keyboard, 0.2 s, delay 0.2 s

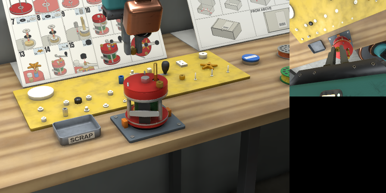R -36 351 921, 0 100 0, 95 0 30, 14. Base. Camera 515, -1 45 89, 100 3 0

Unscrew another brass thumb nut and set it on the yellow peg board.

> d8 f30 w34 e22 x5
